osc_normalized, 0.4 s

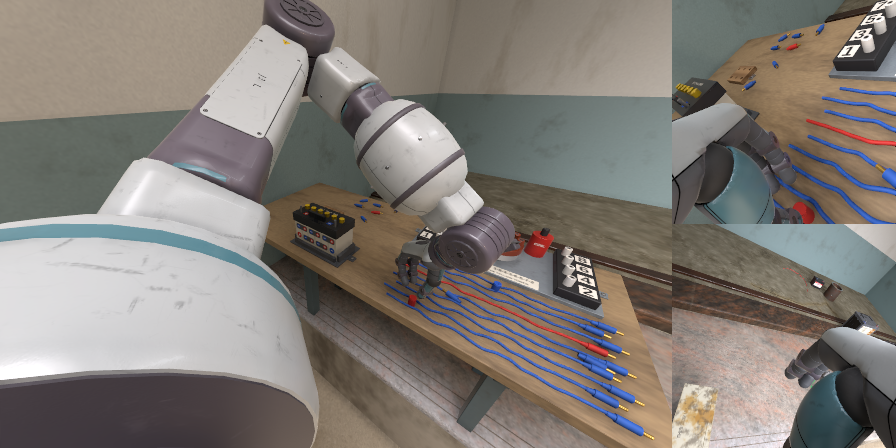R 805 -215 359, 0 0 -100, 100 -1 0, 119, tips 21 -14 152, 30 130 154, 6 130 155. L 521 404 68, 0 0 -100, 0 -100 0, 27, tips 22 -34 153, 33 -81 155, 9 -82 155. Base. Head 70 31. Camera 192 84 497, 29 80 -52, 94 -34 0

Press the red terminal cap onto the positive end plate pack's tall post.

[0.000, 0.000, 0.000, 0.000, 0.000, 0.000, -1.00, 0.000, 0.000, 0.000, 0.000, 0.000, 0.000, 0.000, 0.000, 0.000, -0.001, -0.002, -0.117, 0.000, 0.000, 0.000, 0.55, 0.000, 0.000, 0.000, 0.000, 0.000, 0.000, 0.000, 0.000, 0.000, 0.000, 0.000, 0.000, 0.000, 0.000]
